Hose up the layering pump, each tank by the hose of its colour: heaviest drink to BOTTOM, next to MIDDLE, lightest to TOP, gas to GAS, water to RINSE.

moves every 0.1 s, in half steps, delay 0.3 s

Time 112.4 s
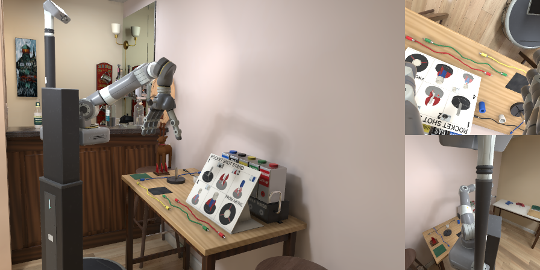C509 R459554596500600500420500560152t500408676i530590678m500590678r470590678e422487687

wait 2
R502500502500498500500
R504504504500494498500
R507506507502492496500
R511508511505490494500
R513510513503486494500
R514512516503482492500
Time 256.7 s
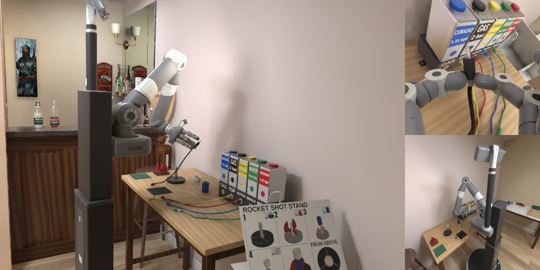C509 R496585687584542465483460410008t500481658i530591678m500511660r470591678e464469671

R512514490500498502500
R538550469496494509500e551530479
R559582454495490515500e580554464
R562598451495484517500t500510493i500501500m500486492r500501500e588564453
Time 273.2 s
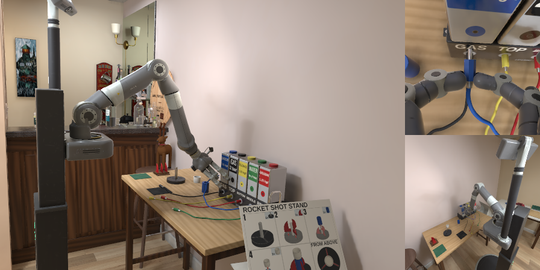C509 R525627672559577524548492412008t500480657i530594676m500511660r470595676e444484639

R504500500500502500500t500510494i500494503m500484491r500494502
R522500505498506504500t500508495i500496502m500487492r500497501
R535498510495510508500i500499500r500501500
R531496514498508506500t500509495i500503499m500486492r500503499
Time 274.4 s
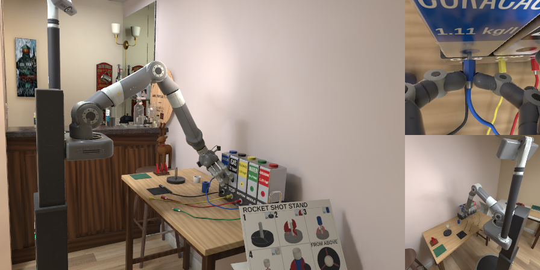C509 R531625675554583515540491409008t500480658i530593677m500511660r470594677e441486647

R506500498514496471500m500473481
R504498498516496469500
R504496498516496469500t500518488
R502498496514496471500
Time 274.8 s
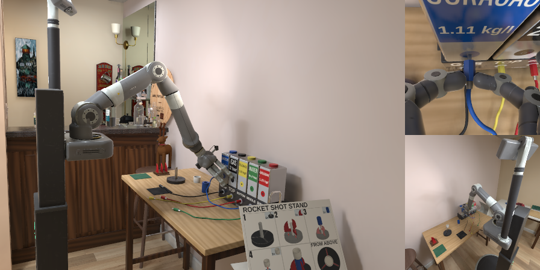C509 R531625675565573522540491409008t500480658i530594677m500511660r470595677e442487646

R502500498514496473500
R502498498516496473500
R500496498516496475500
R500498498509498483500
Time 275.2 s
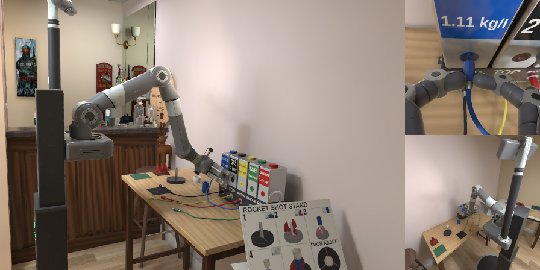C509 R532625675578555531542492409008t500480658i530594677m500511660r470595677e448493643

hold
hold
hold
hold
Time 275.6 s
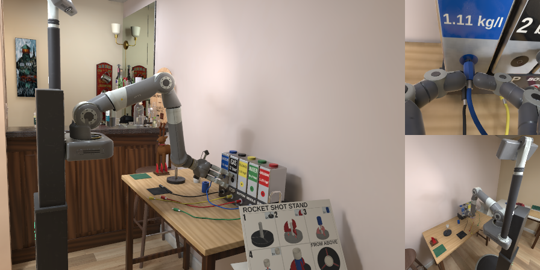C509 R532624675583543536542493410008t500480658i530594677m500511660r470595677e452499642

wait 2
R504494500
R506492502
R512492507
R517496509
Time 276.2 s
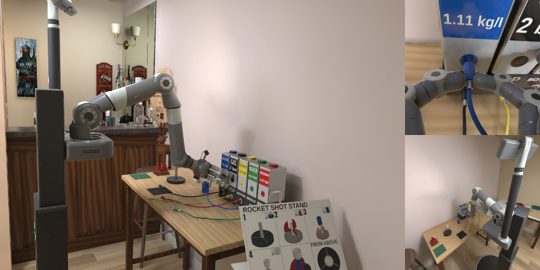C509 R532624675583543536542493410008t500480658i530594677m500511660r470595677e452499641

R517496509
R519496509
hold
R517498509t500518490m500472480
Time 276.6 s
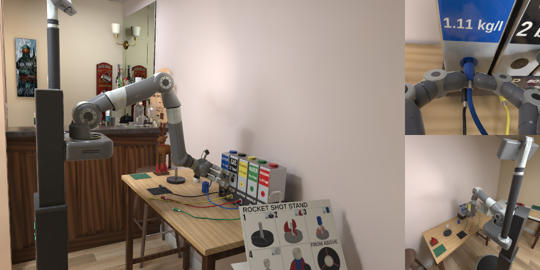C509 R533624675583543536542493410008t500480657i530594677m500511660r470595677e452499641

hold
hold
hold
R510496505t500517491m500473481
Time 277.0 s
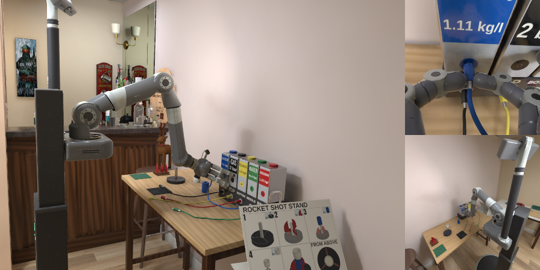C509 R534623676583543536542493410008t500480657i530595676m500511660r470595677e452499642

R504498502t500508496m500486492
R498498498t500499500m500499500
R496498498t500498500m500501500
R494494498t500497499m500503500e496494504
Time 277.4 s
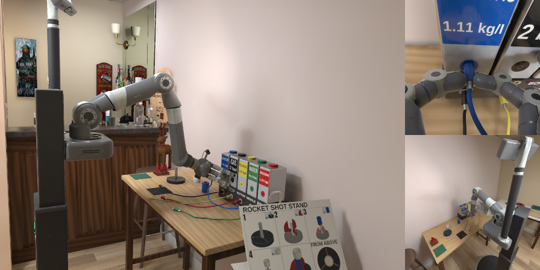C509 R534623676583543536542493410008t500480657i530595676m500511660r470595677e452499642

R484478497500498502500t500496500m500505500e486474499
R468460498498494506500t500492500i500510495m500512500r500510495e474448492
R442448504491486511500t500487500i500518490m500518499r500517491
R419444519485476519500t500491500i500523486r500521487
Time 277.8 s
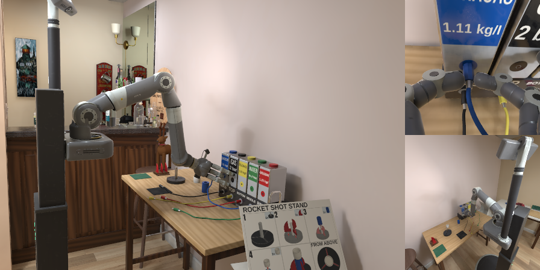C509 R533622675583542536542493410012t500477657i530595676m500512661r470595677e451498642

R408462534478468523500t500495500i500517488r500518487
R407482544474464524500t500499501i500513490m500503500
R409498550470462524500i500508493r500509492
R410506552469462522500
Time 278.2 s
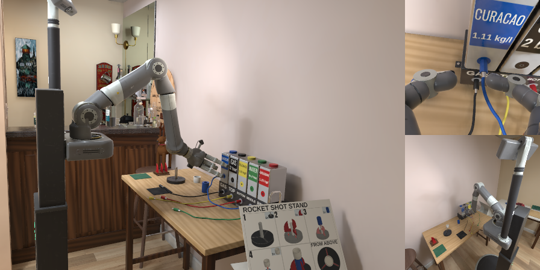C509 R518611678573553542555491417038t500467657i530613666m500529660r470613667e442482639

R411512550469460520500i500503498r500508493
R412518552471456518500
R413526550475452514500r500507494e496496494
R413530548477450511500e510506493
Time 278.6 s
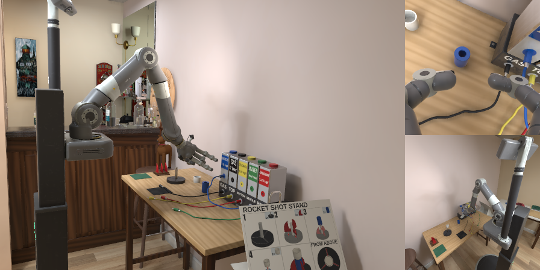C509 R495612690548575546580485441040t500467658i530624657m500530660r470617663e429469639

R413536546481448509500e529516484
R415542545485448509500r500505496
R417552541490446507500
R419556537491446507500r500502498
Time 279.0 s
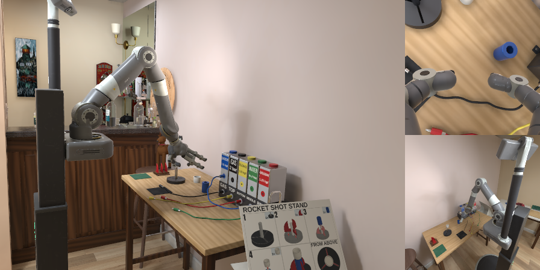C509 R478617699528585545595484472040t500467658i530625657m500530660r470621660e429469639

R421562537493446508500
R428564535496450506500
R446562527498462504500
R465554516498476504500
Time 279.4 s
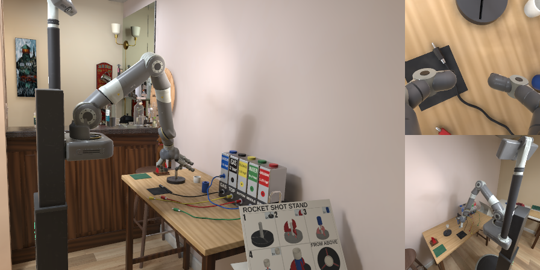C509 R457631709503590544597488519040t500467658i530624657m500530660r470624657e444481633

R482532507
hold
R498500500502500500500
hold
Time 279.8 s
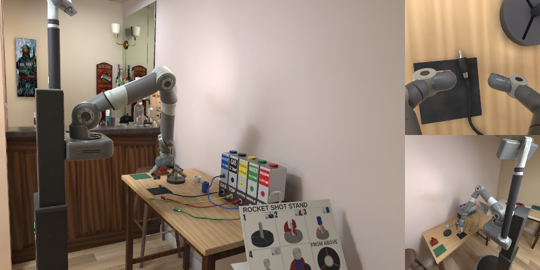C509 R449642712492591541592491538040t500467658i530624657m500530660r470624657e454495631

hold
R498526500500498500500t500505499m500496500
R494552500500496500500t500506499m500495500
R494560500
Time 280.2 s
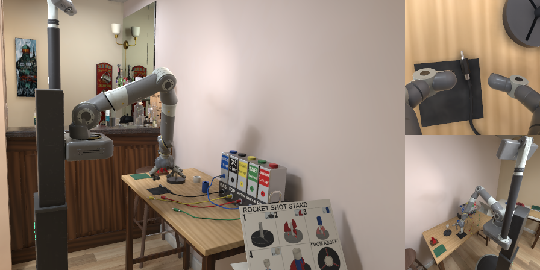C509 R448642713492590542592490538040t500467658i530624657m500530660r470624657e454495632

R498550498t500504500m500495500
R500534498m500495500
R500520500t500502500m500495500
R502508500t500503500m500495500
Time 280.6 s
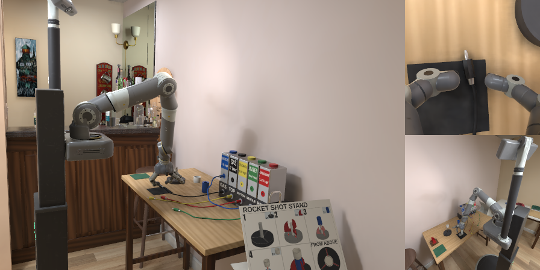C509 R447653712491590542591491540030t500472658i530624657m500525660r470624657e454502640

Rm500495500
Rt500503501m500495500
Rt500503501m500495500
Rt500504501m500495500
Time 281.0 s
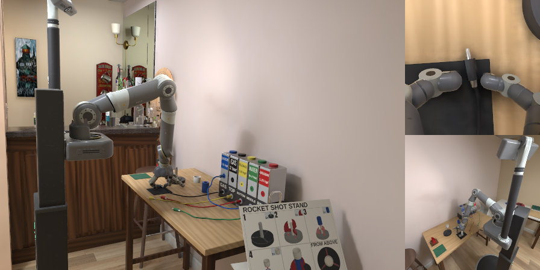C509 R447656712491590542591491540023t500474657i530624657m500520660r470624657e453503642

Rm500499500
Rt500505500m500501500
R504506502500498498500t500505500
Rt500505500
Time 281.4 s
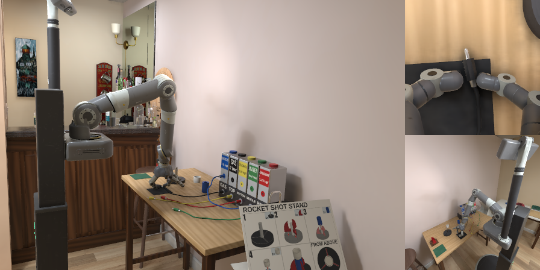C509 R447655712491591542591491540015t500476658i530624657m500515660r470624657e453503642

hold
Rt500504500
Rt500504500
hold
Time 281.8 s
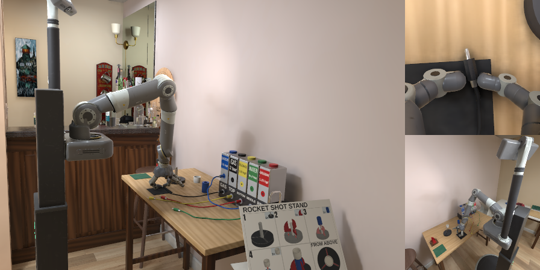C509 R447656712491591541591491541013t500480657i530624657m500517660r470624657e453503643

R506502500t500501500m500496499
R506500500t500507496i500497502m500485492r500495504
Rt500513492i500493506m500476485r500493506
Rt500516490i500492507m500474483r500493506
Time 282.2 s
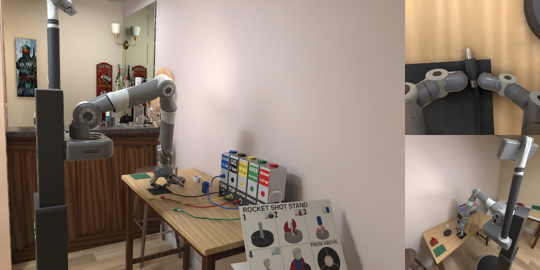C509 R447656712491591541591491541012t500482657i530624657m500517660r470624657e453503643

R502498500t500518489i500492506m500474483r500492506
Ri500492506r500492506
Rt500518489i500492506m500475484r500492506
R500500500t500514491i500492505m500480488r500492505
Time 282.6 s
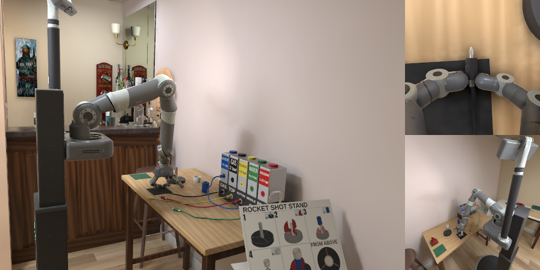C509 R447655712491591541591490541009t500482658i530617664m500514659r470617663e453503643

R500498500t500513492i500492505m500481489r500492505
R503480492504504502500t500515491i500495503m500478487r500492505
R507456480510510505500t500517489i500494503m500476484r500492505e503466460
R521440455514524507500t500518488m500473482r500492505e486442463
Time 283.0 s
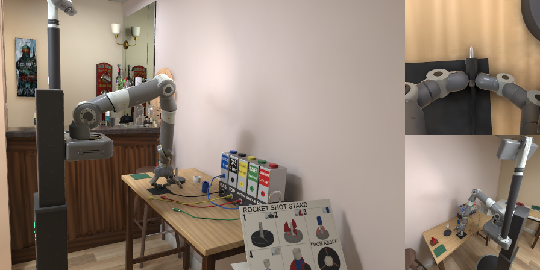C509 R448655712492591542591490541008t500482658i530606671m500514659r470610668e453502643

R534436432518538507500t500516489m500476484r500494503e476432462
R541442420520548503500t500518488i500495502m500473482e479440459
R546454413518552501500e485454457
R548462409516554501500i500496502r500498501e493466455
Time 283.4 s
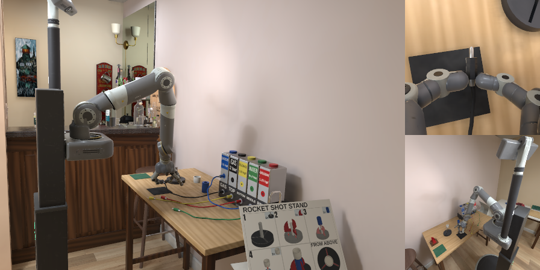C509 R451645706495587549596490527008t500482658i530601674m500514660r470601674e451494638

R550468409514554499500i500496501r500497501
R554470409514554497500
R558472410512556495500
R566474414512554493500
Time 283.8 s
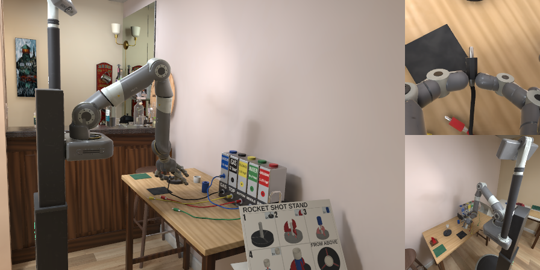C509 R464634684519579558598490481008t500482658i530596676m500514660r470597675e447482626

R573474421510552493500e498492466
R587474429508550495500e496490476
R598474440508546495500e495492482
R607478453506540494500e499496490
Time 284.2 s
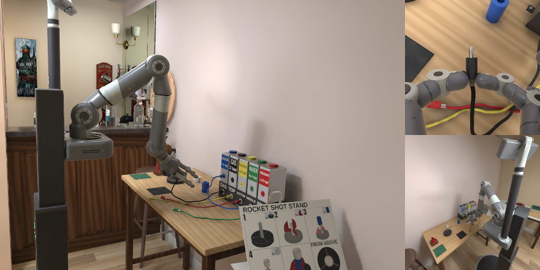C509 R476628667542573554584490447008t500482658i530594676m500514660r470595676e448480618

R614482467502532494500
R622486480500526498500
R623492490500522502500
R622502498496520506500
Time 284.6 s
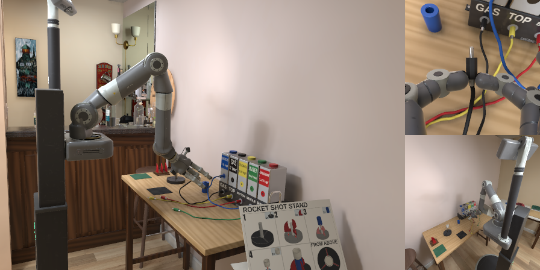C509 R503622654562568539561491421008t500482658i530594676m500514660r470595676e447478613

R614512503493518510500t500518487m500474483r500499500
R586520510491512513500
R554526509491506513500
R526518508493502510500
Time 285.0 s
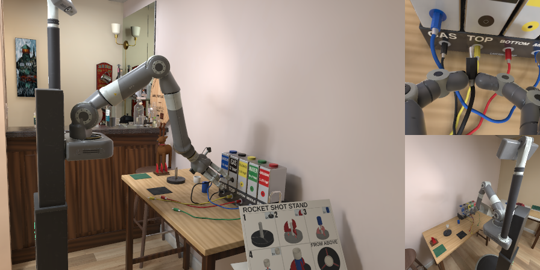C509 R527622653564571530550492414008t500482658i530594676m500514660r470595676e449481614

hold
Ri500500501m500475485
Rt500514490i500497502m500480489r500497501
R500500500498500500500t500511492i500494503m500485492r500494503
